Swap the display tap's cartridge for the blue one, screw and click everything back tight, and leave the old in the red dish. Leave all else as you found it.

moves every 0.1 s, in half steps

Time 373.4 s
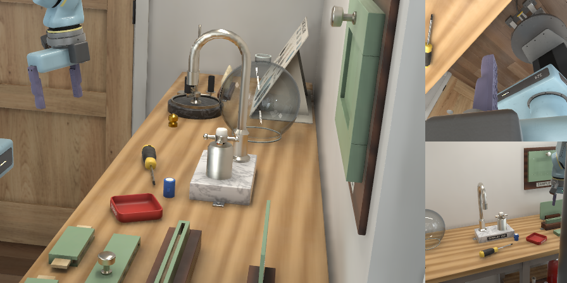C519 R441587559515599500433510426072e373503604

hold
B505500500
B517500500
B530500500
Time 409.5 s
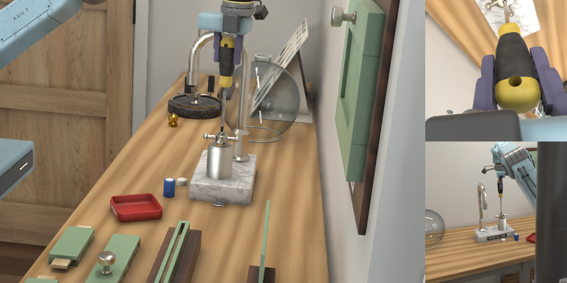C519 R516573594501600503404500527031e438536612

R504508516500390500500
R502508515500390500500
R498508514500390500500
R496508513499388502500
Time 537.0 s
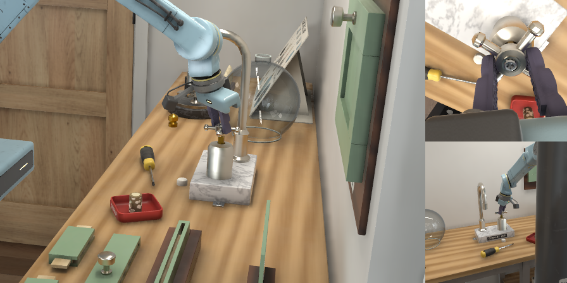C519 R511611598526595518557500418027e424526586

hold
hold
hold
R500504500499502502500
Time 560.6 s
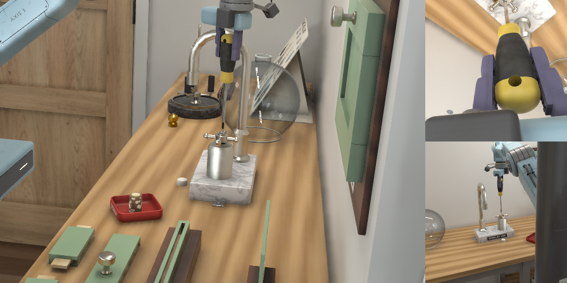C519 R516571592501600502419500559031e437534608

R509500513500398500500
R506498514500398500500
R504500516500398500500
R500502515500396500500
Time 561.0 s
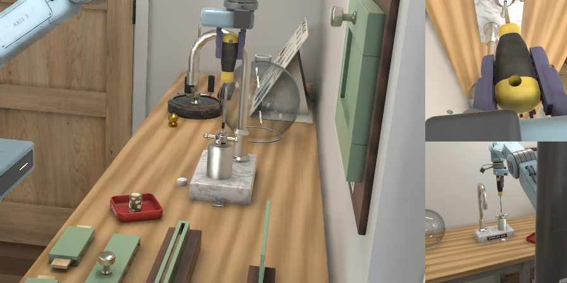C519 R517571595499600502401499485031e438537606

R495500515500394500500
R493500517500390500500
R491500516500388500500
R486498511500390500500
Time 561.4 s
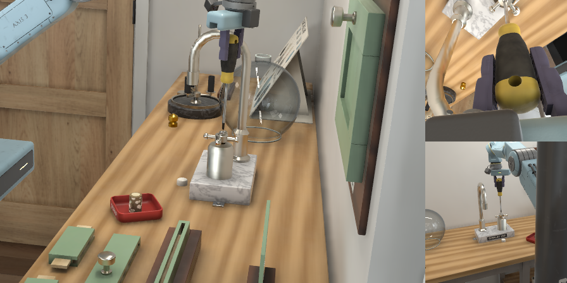C519 R516571598498600501436499423031e437535605

R485500508500390500500
R484500506501388498500
R483498501501388498500
R482498497500388500500
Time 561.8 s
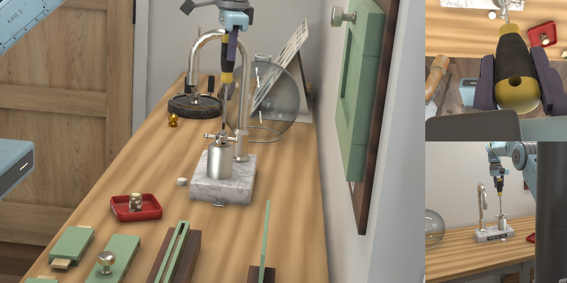C519 R512571600499600499525499403031e432529603

R483500495500388500500
R486500492500390500500
R487498488500392500500
R491502487500396500500
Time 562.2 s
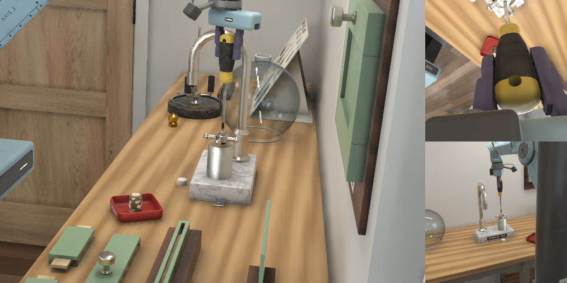C519 R509571598500600498589499454031e428526599

R492502485501398498500
R495510490502432501500
R499518498500478500500
R505518506500530500500
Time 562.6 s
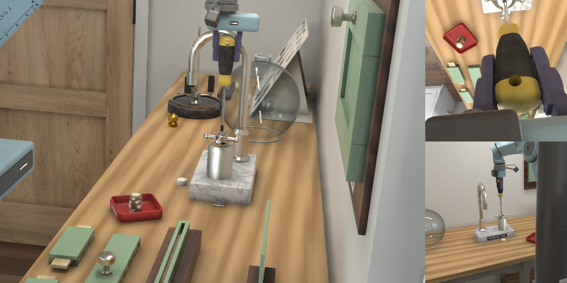C519 R508573596501600498600499502031e426525596

R505512512500576500500
R511512514499600502500
R515512513500608500500
R516512511500610500500
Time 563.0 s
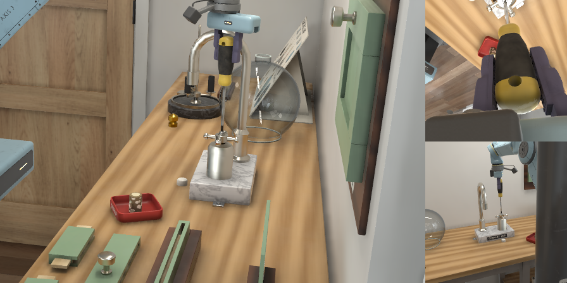C519 R509573599500600498580499440031e428526600

R519512508500610500500
R520512504500610500500
R520510502500612500500
R520510498500614500500
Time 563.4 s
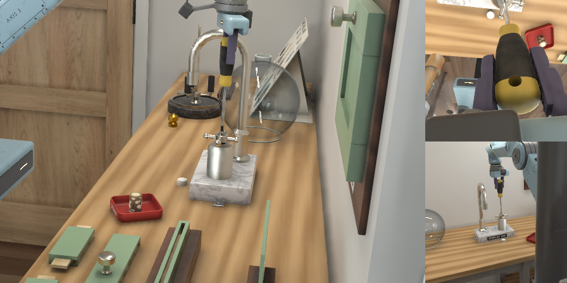C519 R513573600498600499510499400031e432530604

R521510494500614500500
R517510491500616500500
R516510488500614500500
R512510487500614500500
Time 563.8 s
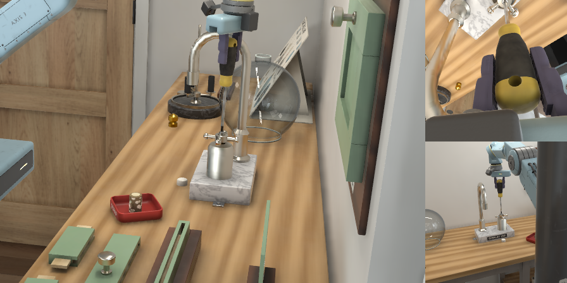C519 R516573598498600501431499428031e437535606

R511510484500610500500
R507510485500610500500
R503508484500610500500
R500508485499608502500e495496503
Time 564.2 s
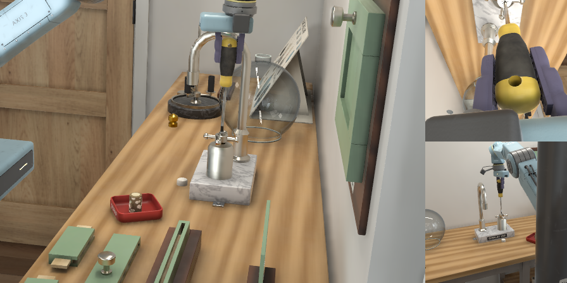C519 R517573595499600502400499501031e438536607

R496508486499606502500e493492504
R493508488500604500500
R490508491500604500500
R490508493499606502500
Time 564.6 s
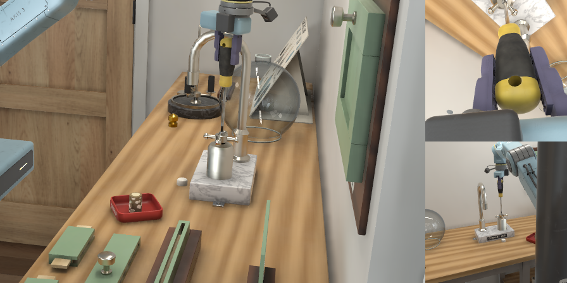C519 R515573592501600502430499572031e436533609

R489508497499606502500
R486508498499606502500
R490508499500576500500
R498508501500534500500
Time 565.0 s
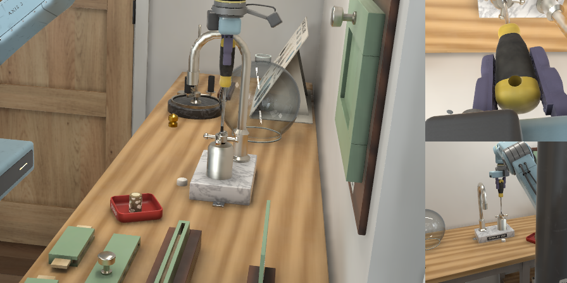C519 R512573591502600501493499600031e433531614

hold
hold
R501498502
R502490501500494500500
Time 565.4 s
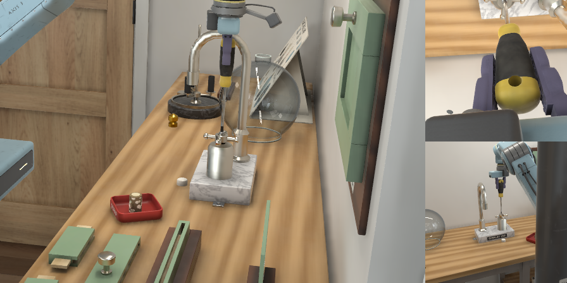C519 R512573591502600501497499600031e433531614

R506488502500458500500
R510492501501418498500
R516498503501402498500
R515498505500400500500
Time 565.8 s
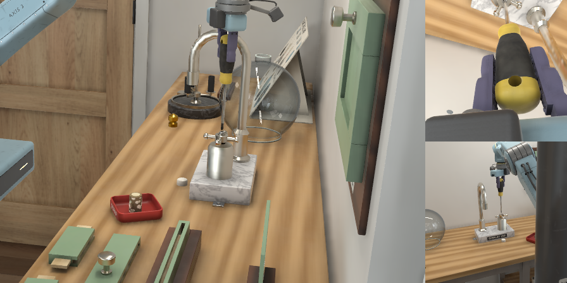C519 R514572591502600502449499586031e435532610

R514500508500396500500
R511500512500398500500
R509500513500400500500
R507500512500398500500
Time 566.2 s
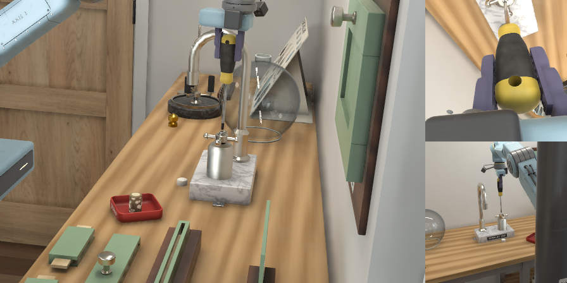C519 R517572594500600502403499525031e438536607

R504500516500396500500
R499500516500396500500
R497500516500394500500
R493500515500392500500
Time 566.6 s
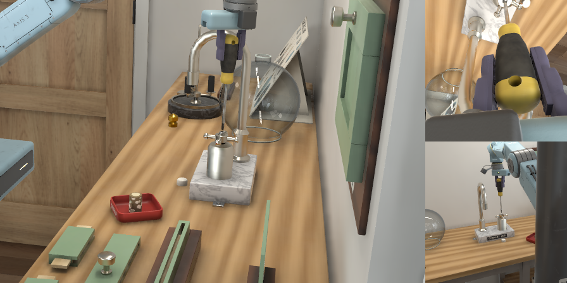C519 R517572597498600501415499448031e438536606

R492500514500388500500
R488498513500386500500
R485498508500388500500
R484500506500388500500
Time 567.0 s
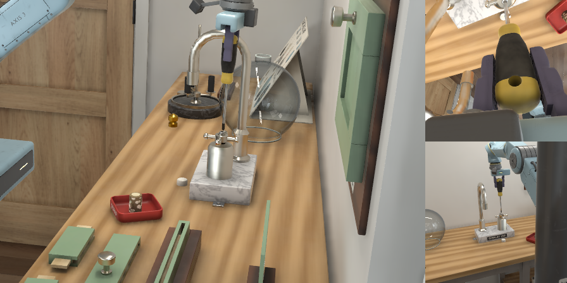C519 R514572599498600499483499401031e435532605

R482500503502388499500
R482500499502386501500
R483498495500388500500
R486500492501392498500
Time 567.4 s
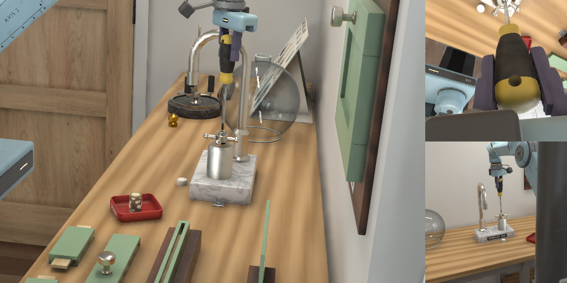C519 R511572599499600498563499423031e430528601

R486500490501392498500
R489500486500396500500
R493502488500400500500
R497510491500434500500
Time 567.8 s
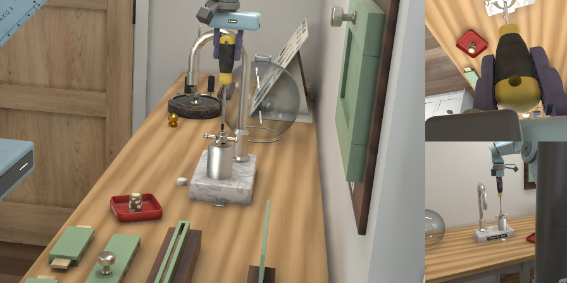C519 R508572597500600498600499492031e426525597

R497518497
R503516505500530500500
R507512512502576501500
R511512514502600501500
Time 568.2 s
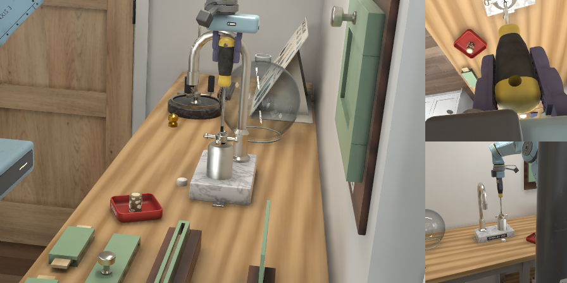C519 R508573597500600498597499476031e426525597

R514512515500608500500
R517512512500610500500
R520512508500612500500
R522510504501614498500
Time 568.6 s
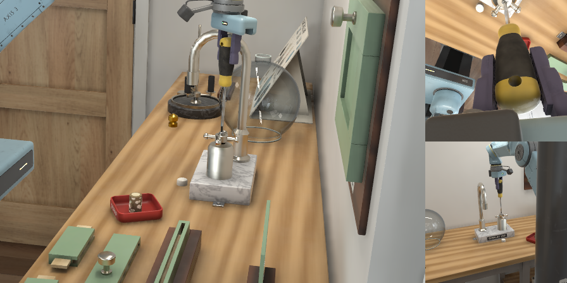C519 R511573600498600498549499413031e430528603

R521510500500614500500
R522510496500616500500
R519510493501618498500
R517510491498614499500
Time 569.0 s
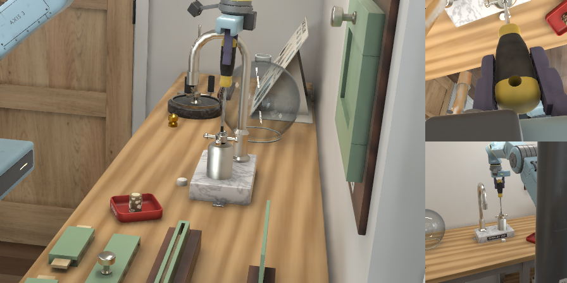C519 R515573599498600500466499406031e435533606

R516510488500614500500
R513510485500616500500
R507510483498612499500
R505510483500610500500
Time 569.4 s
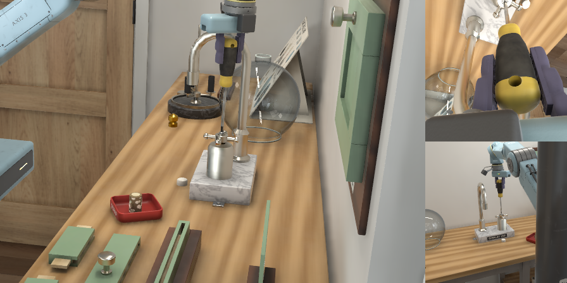C519 R516573596499600501407499463031e437535607

R503510482499610502500
R498510485499608502500
R495510488498606501500
R491510487498606501500
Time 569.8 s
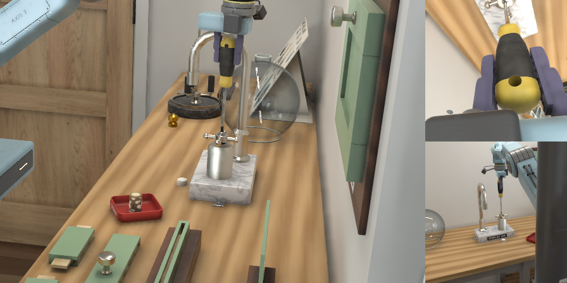C519 R516573593501600502409500541031e437535609

R490510491499606502500e488486513
R488510492499604502500
R487510496499604502500
R485510500499606502500
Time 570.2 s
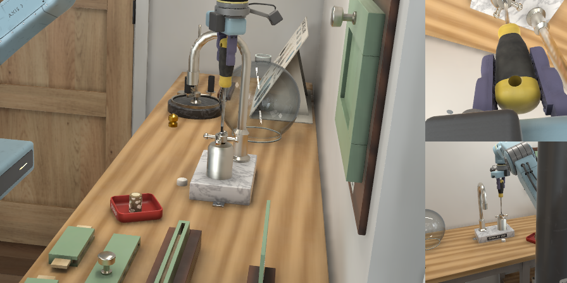C519 R513573591502600502465499594031e434532612

R491510502499572502500
R498510501499530502500
R502510501499508502500
hold
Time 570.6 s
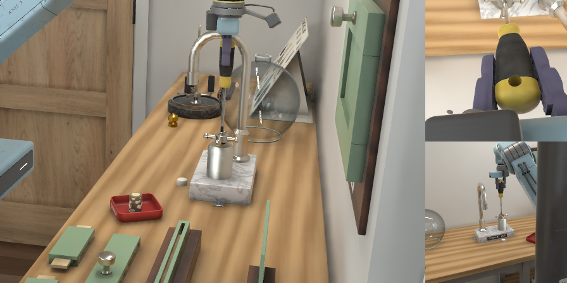C519 R512573591502600501496499600031e433531615

hold
R502502501
R502490501500500500500
R506488502500466500500
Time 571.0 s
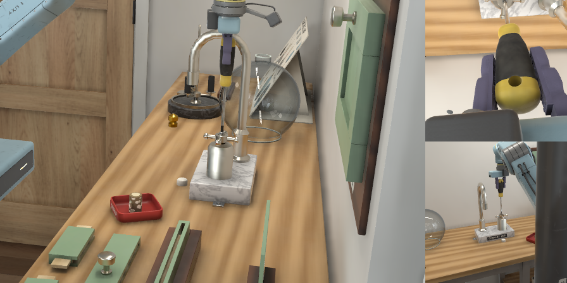C519 R512572591502600501493499600031e433531615

R510490501500424500500
R516498501500404500500
R515500505500400500500
R512500508500398500500
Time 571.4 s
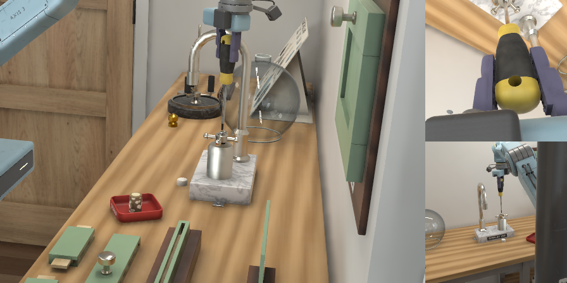C519 R515572592501600501428500570031e436533609

R511500512502398501500
R511500512502398501500
R509500513501398498500
R504500516501398498500
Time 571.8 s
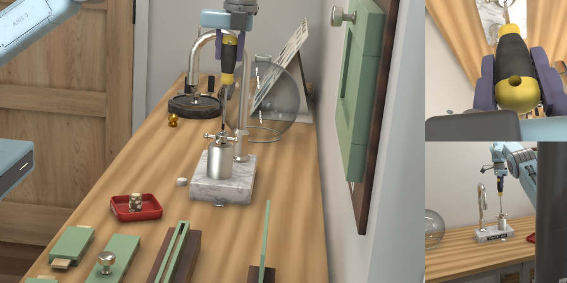C519 R517572594499600502400499499031e438536606

R499500516500396500500
R497500516500394500500
R495500515500390500500
R492498514500388500500
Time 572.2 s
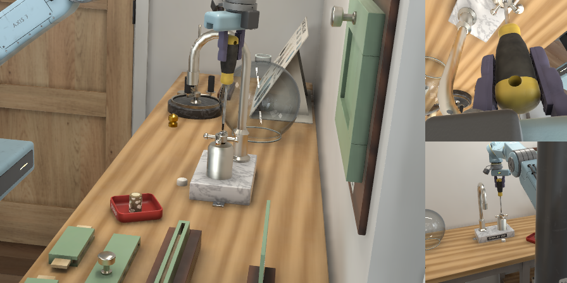C519 R516572598498600501425499434031e438536605

R488500513500388500500
R484500510501388498500
R484500506501388498500
R484498504500390500500
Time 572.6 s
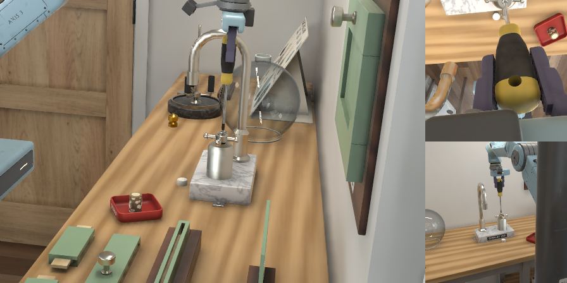C519 R513572600498600499511499401031e433531604

R484500499500388500500
R482500497500388500500
R484498491501390498500
R486498490501390498500
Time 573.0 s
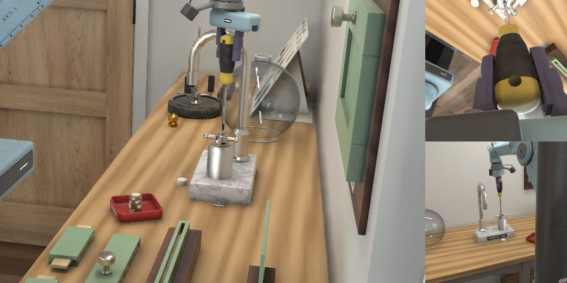C519 R510572599500600498582499443031e429527600

R488500486500394500500
R491502487500398500500
R497508491500424500500
R497518495500468500500
